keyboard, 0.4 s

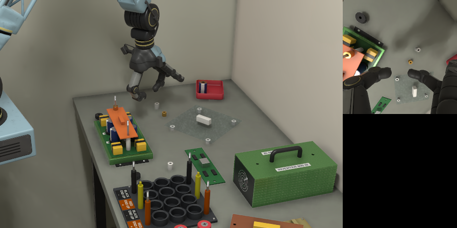R -56 824 1683, 8 99 9, 66 -12 74, 37, tips 0 -32 158, 30 122 159, 0 29 160, -30 122 159. Base. Camera 922, 1 47 88, 100 -2 0

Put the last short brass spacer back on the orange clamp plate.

> d40 f45 w26 q12
